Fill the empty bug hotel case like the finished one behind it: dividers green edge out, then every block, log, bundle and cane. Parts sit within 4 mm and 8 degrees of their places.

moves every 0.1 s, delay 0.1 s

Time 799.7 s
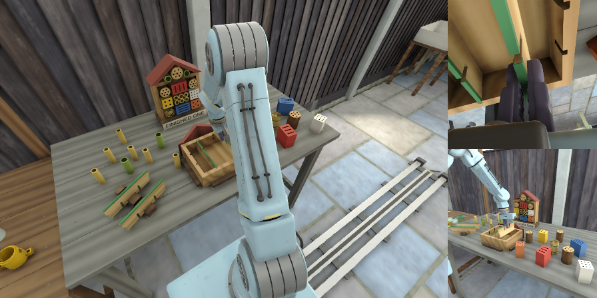C548 R498654402515599506582484554005e505544345

R500506499503500501500
R500510499503500501500
R500514499
R500513499
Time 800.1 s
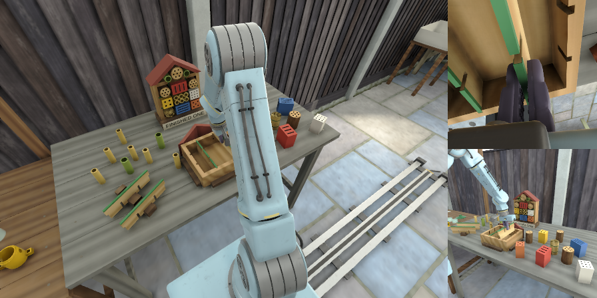C548 R498658402513599510583483554005e505545346

R500510499
R500507499
R500505500
R499503499
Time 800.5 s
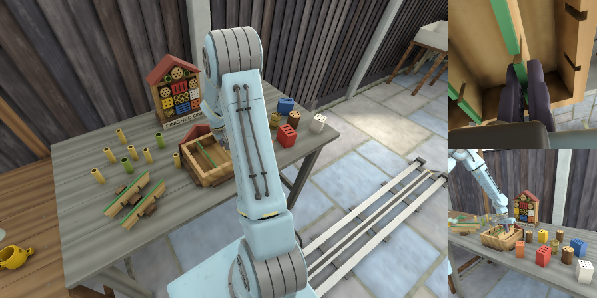C548 R498662402513599510583483554005e504547348

R498501498500500501500
R497501498
R497502499
R499503500497500504500
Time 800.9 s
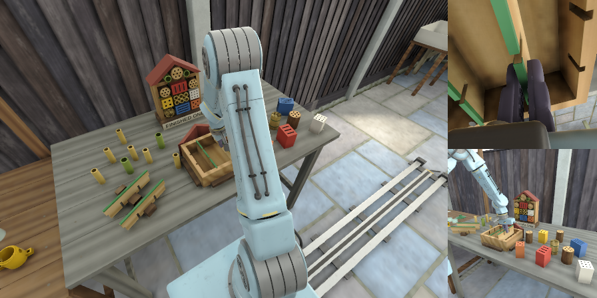C548 R498662401513599510583484553005e503547348

R500504500495500507500
R500503500497500506500
hold
hold
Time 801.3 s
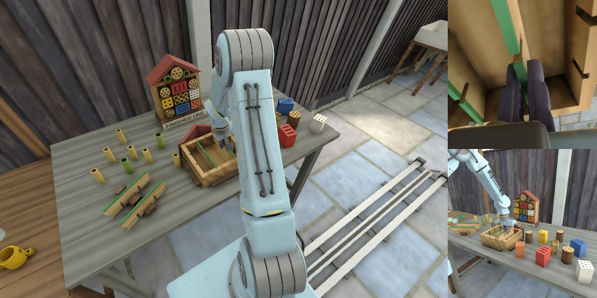C548 R498664401506600505584492554005e509548350

hold
R499501500498500503500
R499504500496500505500
R500508501497500504500
R500511500498500503500
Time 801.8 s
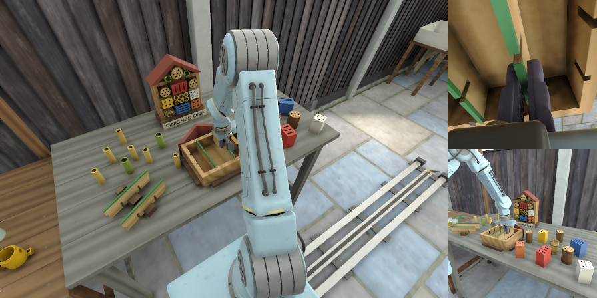C548 R498665401501600502584498554005e513550353

R500510500
R500508500500500501510
R500505500500500500500
hold
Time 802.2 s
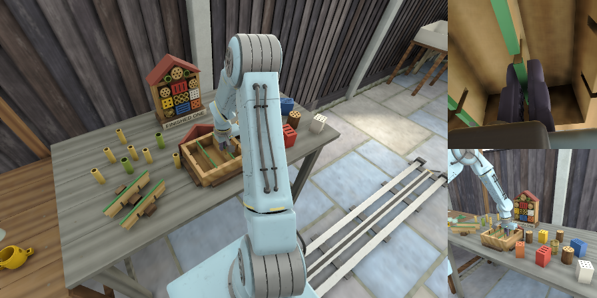C548 R498669402499600501584500554007e515552355

hold
hold
hold
R499494500
R498487499
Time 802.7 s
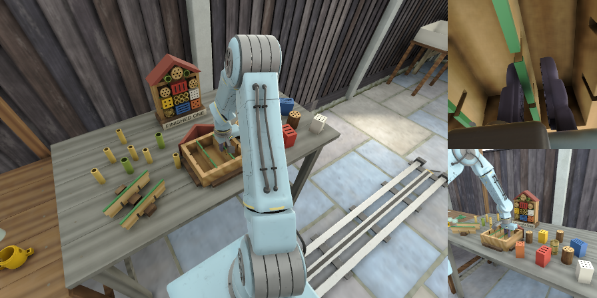C548 R498669401499600500584500554016e514552355

R498478498
R496473497500501500508
R489476491500505500500
R480483484500509500500
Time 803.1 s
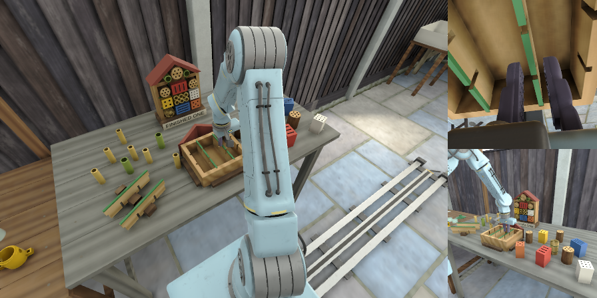C548 R496659400499600501585500553023e514547350

R470492475500514500500
R461497468500518500500
R456498464499520500500
R453498462499521500500
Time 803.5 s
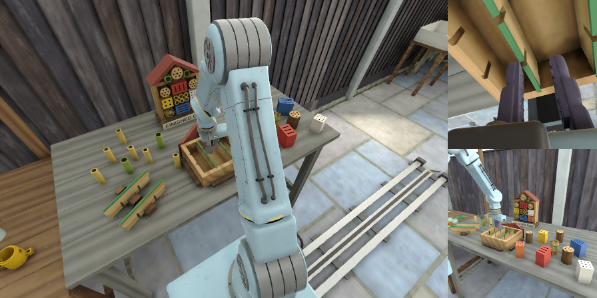C548 R482656388499600501595501532024e505541342

R453499462500521500500e468494477
R451499461500522499500e467495476
R452498461500522499500e467497474
R452498461500522500500e467498472
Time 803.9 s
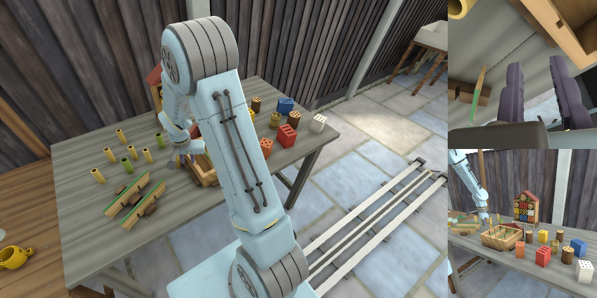C548 R461655371500600501600500499024e491539332

R453499461499522500500e468500471
R453499461499521500500
R455499464500520500500
R460499467500518500500
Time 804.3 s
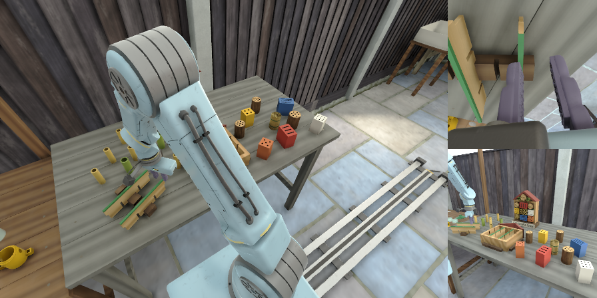C548 R438654352500600501593500464024e473539315

R468502473500514500500
R475504480500509500500
R484506488500505501500
R491506494
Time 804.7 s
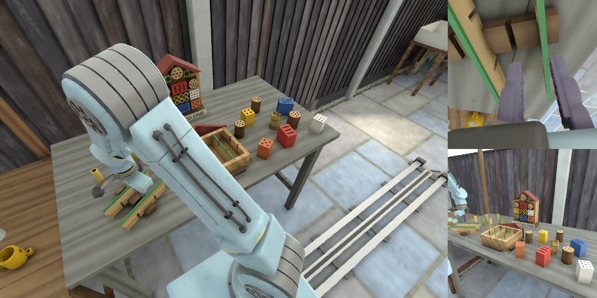C548 R427655343501600501587500450024e467541309

R497504498
hold
hold
hold
R503502498
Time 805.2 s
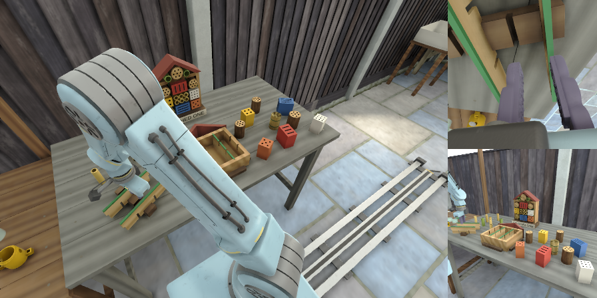C548 R425657342500600501586501449024e465542309

R507505496
R511511495
R513516494499500499500
R509519496
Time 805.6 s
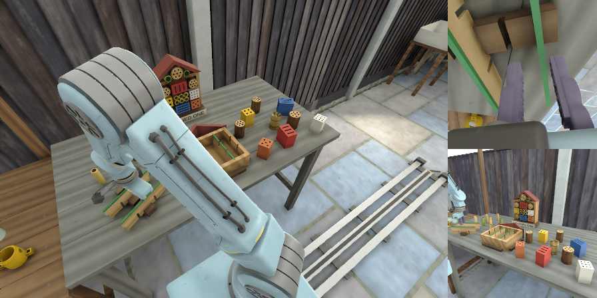C548 R428659340500600501586501450024e465542309

R504520498
R502516499
R502509498
R501503499
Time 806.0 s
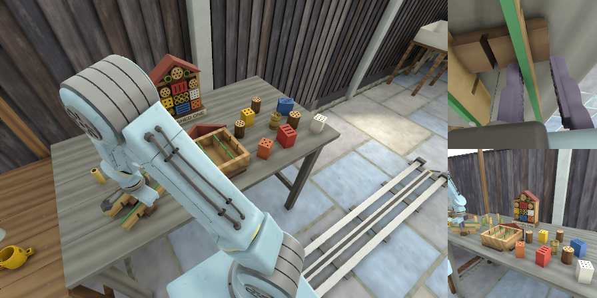C548 R431667339501600500586499450024e462546312

R500501500
hold
R500500500500500500476
hold
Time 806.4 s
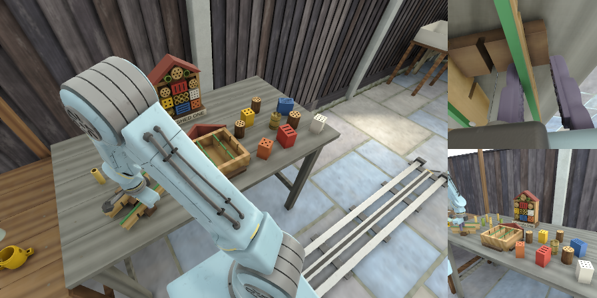C548 R431668339501600500586499450024e461546312

hold
hold
hold
hold
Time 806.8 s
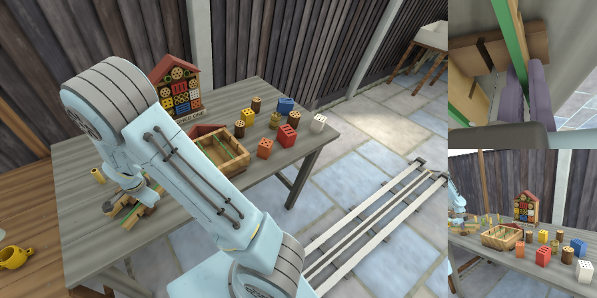C548 R431668339501600500586499450005e461546312

hold
hold
R500494500
R500487500
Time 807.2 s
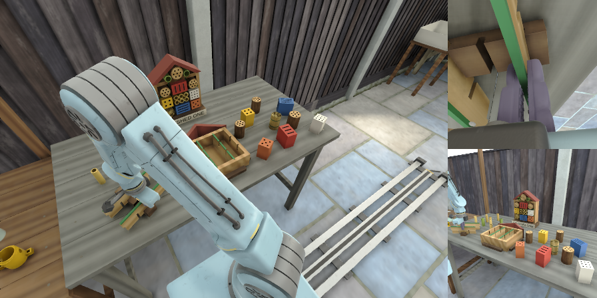C548 R431668339501600500586499450005e461546312

R500475500
R500466500
R504464504500501500500
R509469511500503500500
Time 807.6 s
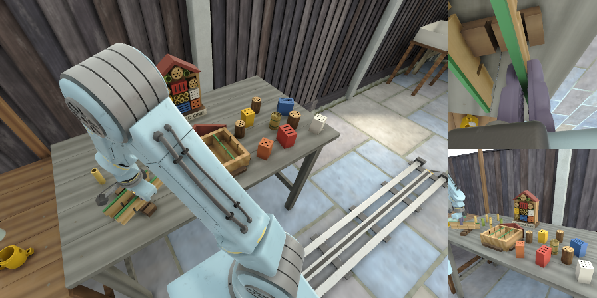C548 R431656339500600500586500450005e467540308

R518480522500505500500
R527490531500506500500
R535497540500508500500
R539499545500510500500
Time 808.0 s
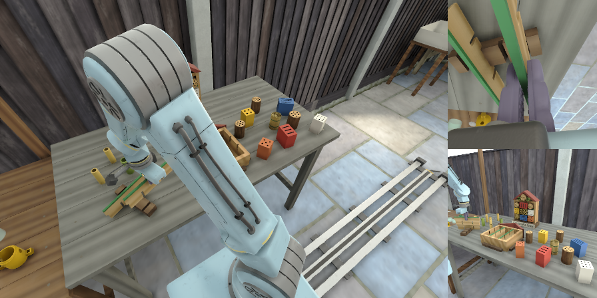C548 R443648352500600500581500441005e477535312

R541499548500510500500
R541499548500510500500
R541499548500510500500
R541500547501510500500
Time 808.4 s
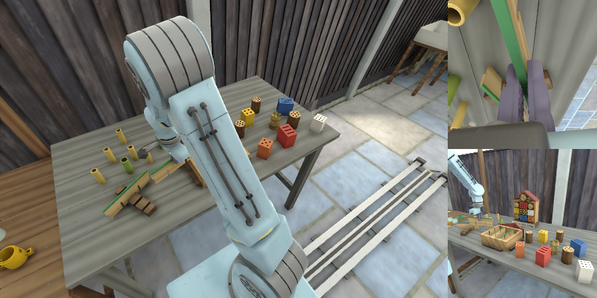C548 R459648371500600500572499431005e482536320

R542500548501511500500
R541499547500510500500
R537499542500509500500
R531500536501508500500
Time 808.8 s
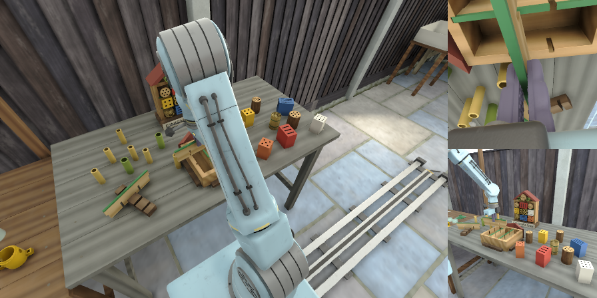C548 R477648392500600500561500421005e488540332

R523505527501506500500
R516510519500504500500
R508511510
R503511503
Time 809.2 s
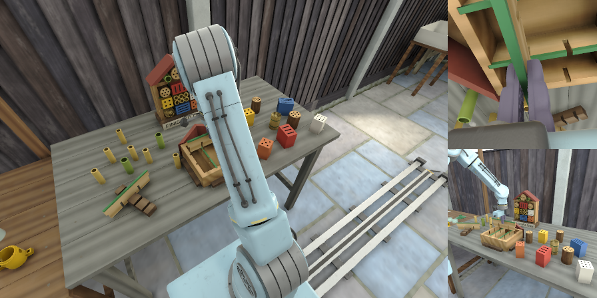C548 R486651403500600500554500416005e492545341

hold
hold
R500500500
hold
hold
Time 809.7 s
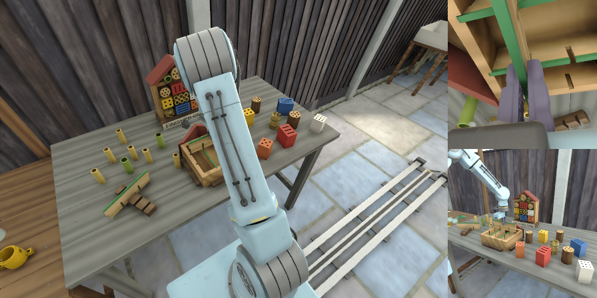C548 R486653403500600500554500416005e492547343

R499502500
R499505500
R499506501
R500504500
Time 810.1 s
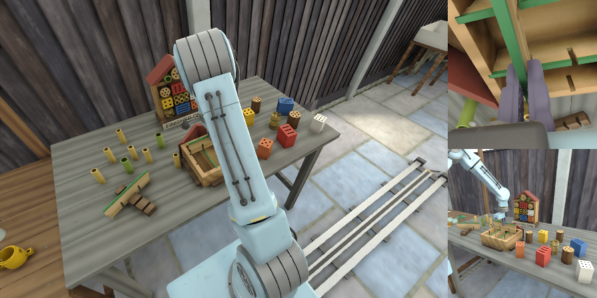C548 R486654403500600500554500416005e492547343

R500502500
hold
hold
hold
R500504500503500502500
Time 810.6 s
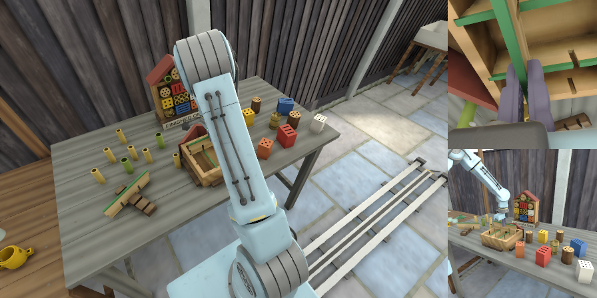C548 R486655403500600500554500416005e491548344

R500508501505500503500
R500509501506500503500
R499510500506500503500
R500509500505500503500
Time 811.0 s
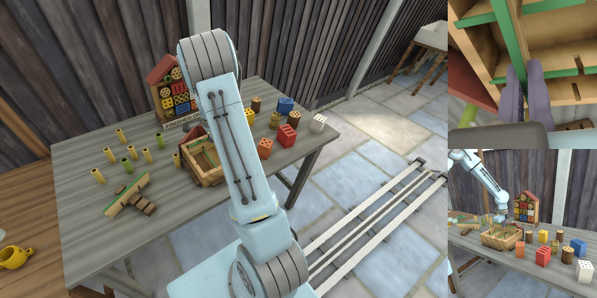C548 R486658403497600506554507416005e493548344

R501508501504500503500
R500506501
R501505500
R501503499
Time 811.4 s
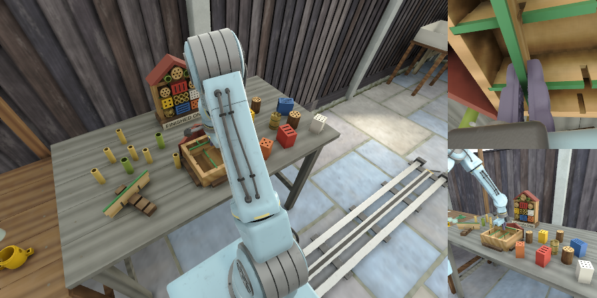C548 R486662404493599512553514417005e495548346

R502502497
R502502497
R502502497
R501503499496500498500
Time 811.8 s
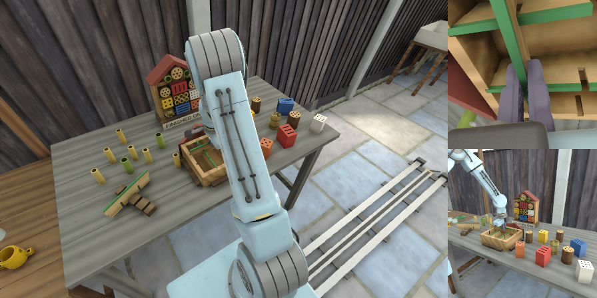C548 R486662403493599512554515417005e496548346

R500504500493500495500
R499503501495500496500
hold
R500499501
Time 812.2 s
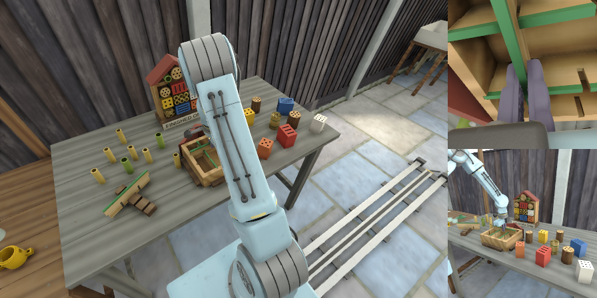C548 R486664403497600506554506416005e492550347

hold
hold
R500503501498500499500
R500506501496500498500e499507506
R499509501497500498500
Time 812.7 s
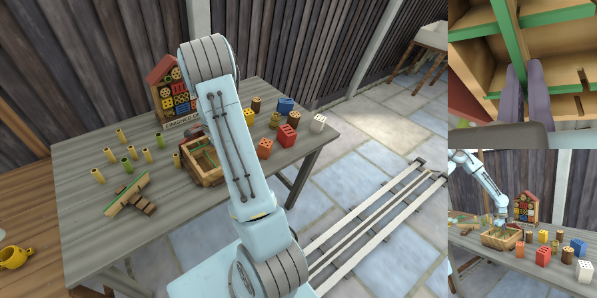C548 R486664403498600504554505416005e492551348

R500511500498500499500
R499511500
R500509500500500500510
R500505500
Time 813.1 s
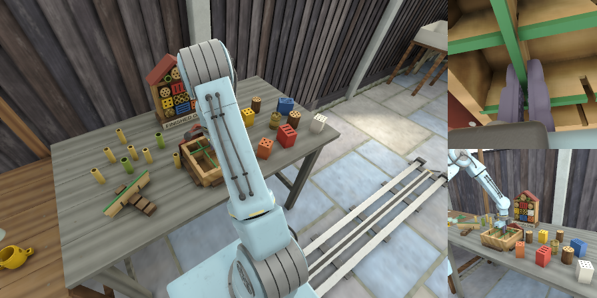C548 R486668403500600500554500416005e491554350

hold
hold
hold
hold
R499495501
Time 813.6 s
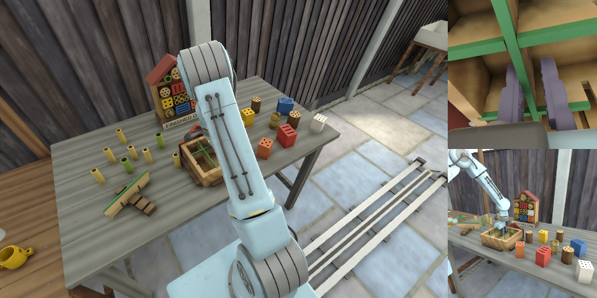C548 R486669403500600501554501416016e491555351

R499488501
R499477501
R497471499500499500508
R489475493500498500500
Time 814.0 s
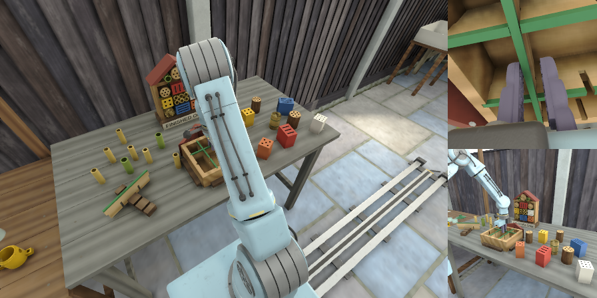C548 R486664403500600501554501416016e491552348

R479483486499497500500
R467491479499494500500
R458497473500492500500
R452499468500491500500
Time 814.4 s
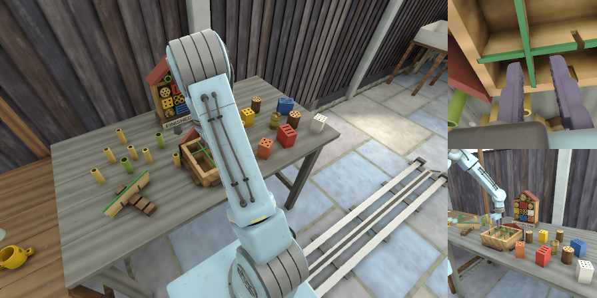C548 R474656396500600500560500420024e485546338

R450499466500491500500
R449498466500491499500
R449498467500491499500
R449499467500491500500
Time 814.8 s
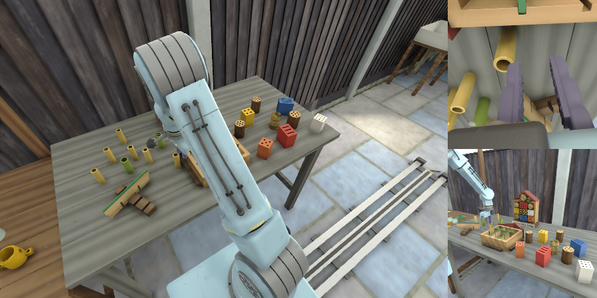C548 R455655383500600500569500428024e477545331

R449499466500491500500
R449499466500491500500
R448498466500490500500
R452498469500491500500
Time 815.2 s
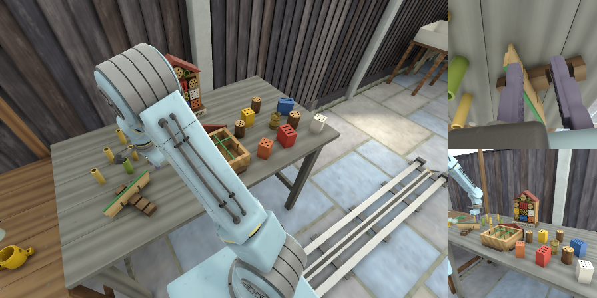C548 R432654368501600501579500438024e467546321

R456499471500492500500
R464502476500494501500
R473505482500496501500
R483507489500498500500
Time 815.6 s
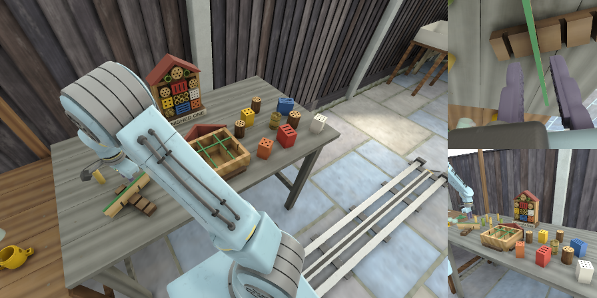C548 R413654355500600501585500448024e459549313

R491506495
R497504498
hold
hold
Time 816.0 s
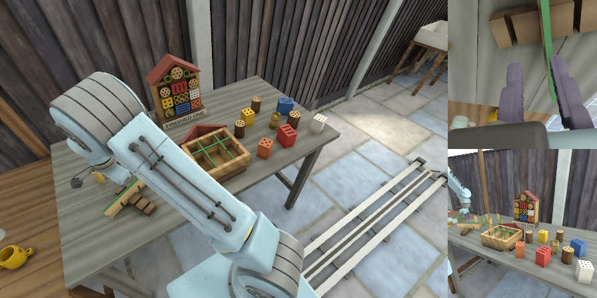C548 R408657352500600501586500450024e455552312

hold
R503502499
R507505497
R511511495
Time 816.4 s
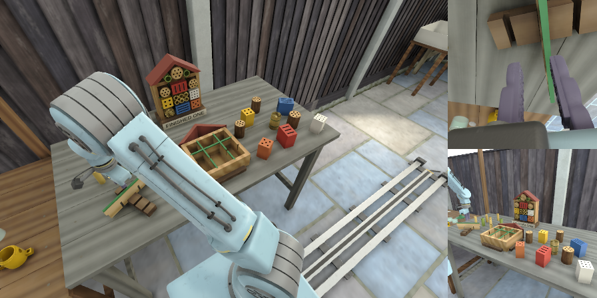C548 R409657351500600501586500450024e455551312

R512516495
R509519497
R504519498
R502515499
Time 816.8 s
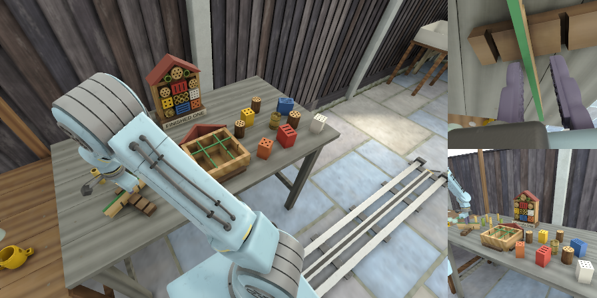C548 R413665350500600501586500449024e455552313

R502509499
R501504499
hold
R500500500
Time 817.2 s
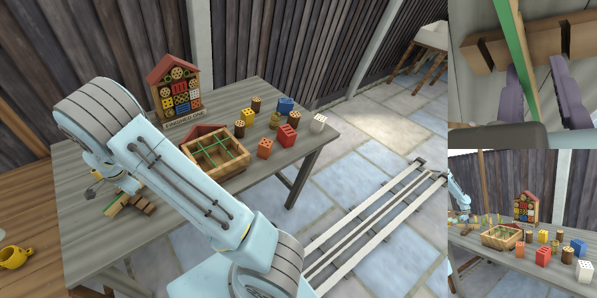C548 R414668349500600501586500450024e453554314

R500500500500500500476
hold
R500500500
hold
hold
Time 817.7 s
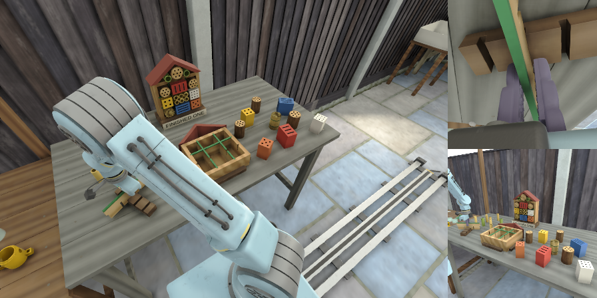C548 R414668349500600501586500450006e453554314

hold
hold
hold
R500495500
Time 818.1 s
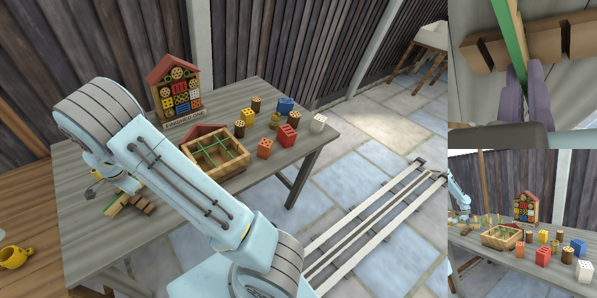C548 R414668349500600501586500450005e453554314

R500488500
R500477500
R501468500
R504464502
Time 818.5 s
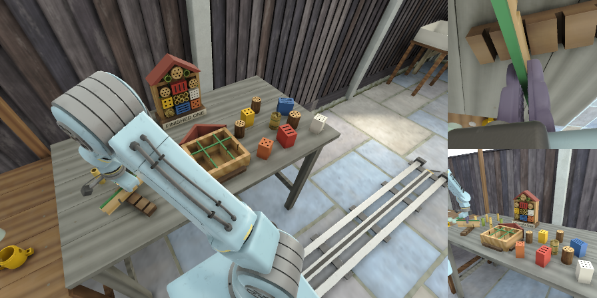C548 R414659349500600501586500450005e457549311

R509467505500502500500
R519478511500504500500
R530489515500505500500
R542496521500507500500
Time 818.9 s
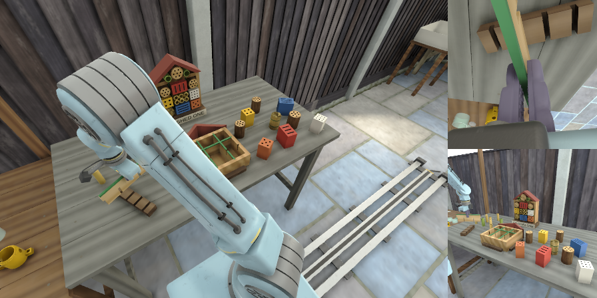C548 R420649353500600501584500446005e463544310

R550498526500508500500
R552499528500509500500
R552499527500509500500
R553499527500509500500
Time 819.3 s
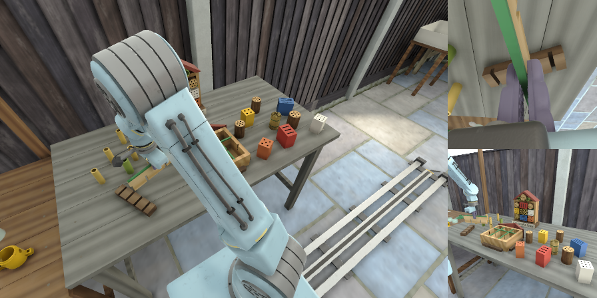C548 R445648365500600501576501435005e476538317

R553499528500509499500
R553500527500509499500
R553499527500509500500e526497520
R553499527500509500500
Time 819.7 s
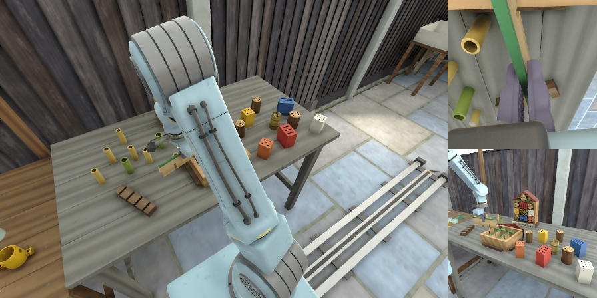C548 R465648376501600501567500426005e483537322

R551499527500509500500
R545500524500508500500
R539501520500506500500
R528505514500505500500
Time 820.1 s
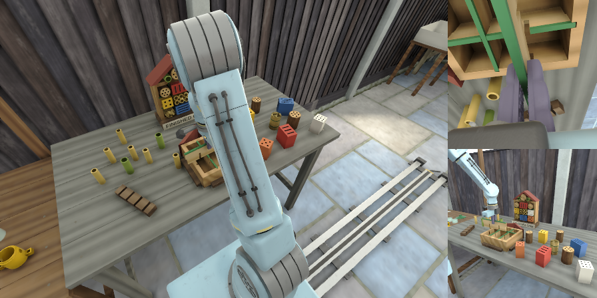C548 R487648387500600500557500418005e493537330

R518510510
R509512506500502499500
R504510502
R501505500
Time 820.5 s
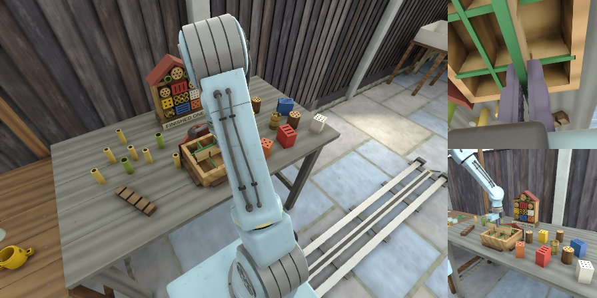C548 R494652391501600500554500416005e496540337

hold
hold
hold
R499502500501499501500
R499504500
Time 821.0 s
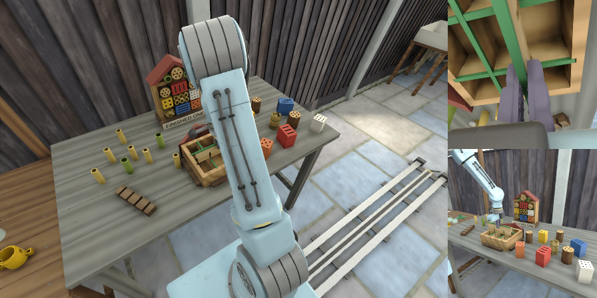C548 R494653391501600501554500416005e496540337

R500505499
R499505499
hold
hold
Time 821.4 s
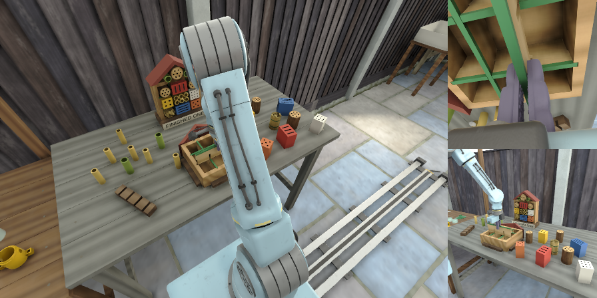C548 R493655391500600501554501416005e496541338

hold
R500504501503500501500
R501509502505500503500
R500511502506500504500
